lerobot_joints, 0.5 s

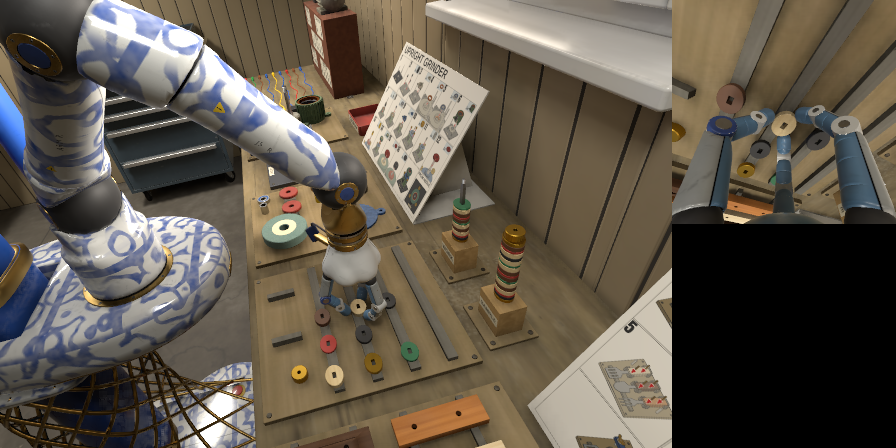R joints 50 37 35 114 -32 40 4, 450 -159 11, 0 0 -100, 100 1 0, 29, tips 0 -21 147, 20 12 147, -21 12 147. Torso joints 517. Base. Camera 393 -598 532, 8 79 -61, 97 -21 -14
{"j1.pos": 50.2, "j2.pos": 36.9, "j3.pos": 34.8, "j4.pos": 113.5, "j5.pos": -32.1, "j6.pos": 39.8, "j7.pos": 3.9, "grip.pos": 21, "thumb_x.pos": 0.0, "thumb_y.pos": -20.9, "thumb_z.pos": 146.5, "index_x.pos": 20.2, "index_y.pos": 11.6, "index_z.pos": 146.6, "middle_x.pos": -20.6, "middle_y.pos": 11.5, "middle_z.pos": 146.6, "t1.pos": 517.5, "forward.pos": 0.0, "left.pos": 0.0, "turn_left.pos": 0.0}

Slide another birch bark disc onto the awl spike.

{"j1.pos": 51.8, "j2.pos": 34.1, "j3.pos": 39.6, "j4.pos": 109.6, "j5.pos": -29.0, "j6.pos": 47.1, "j7.pos": 2.6, "grip.pos": 8, "thumb_x.pos": 0.0, "thumb_y.pos": -12.3, "thumb_z.pos": 142.7, "index_x.pos": 9.1, "index_y.pos": 5.4, "index_z.pos": 141.8, "middle_x.pos": -9.2, "middle_y.pos": 5.4, "middle_z.pos": 141.9, "t1.pos": 518.2, "forward.pos": 0.1, "left.pos": 0.0, "turn_left.pos": 0.0}
